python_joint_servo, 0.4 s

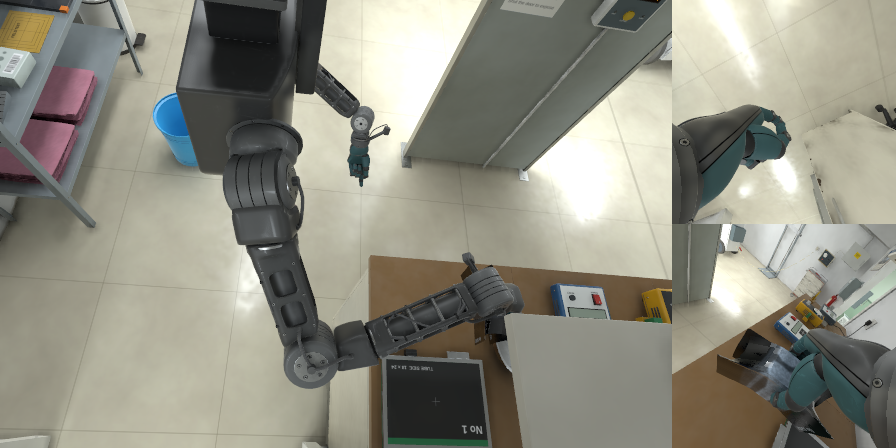R joints 20 49 -15 104 44 -70 13, 576 -355 1028, 2 -1 -100, 99 15 2, 36, tips 15 21 125, 21 72 126, 5 71 125, -12 70 122. L joints -7 33 -32 92 54 -54 114, 349 136 721, 13 -90 -41, 7 -40 91, 0, tips 33 -78 94, 29 -110 121, 6 -40 64, -10 -37 59. Torso joints 617. Base. Camera 77 -578 1910, 13 42 -90, 99 0 15
right.servo_j([0.354, 0.849, -0.268, 1.823, 0.771, -1.226, 0.235])
right.gripper.move(0.036)
right.move_thumb(0.015, 0.021, 0.125)
right.move_index(0.021, 0.072, 0.126)
right.move_middle(0.005, 0.071, 0.125)
right.move_ring(-0.012, 0.070, 0.122)
left.servo_j([-0.115, 0.583, -0.558, 1.603, 0.947, -0.950, 1.992])
left.gripper.move(0.000)
left.move_thumb(0.033, -0.078, 0.094)
left.move_index(0.029, -0.110, 0.121)
left.move_middle(0.006, -0.040, 0.064)
left.move_ring(-0.010, -0.037, 0.059)
torso.move(0.617)
base.move(0.000, 0.000, 0.000)

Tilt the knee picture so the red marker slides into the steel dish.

right.servo_j([0.438, 0.801, -0.312, 1.684, 0.670, -1.115, 0.168])
right.gripper.move(0.020)
right.move_thumb(0.015, 0.030, 0.123)
right.move_index(0.021, 0.067, 0.125)
right.move_middle(0.004, 0.068, 0.125)
right.move_ring(-0.012, 0.070, 0.121)
left.servo_j([-0.115, 0.583, -0.558, 1.603, 0.948, -0.950, 1.991])
left.move_thumb(0.032, -0.079, 0.095)
left.move_middle(0.005, -0.039, 0.064)
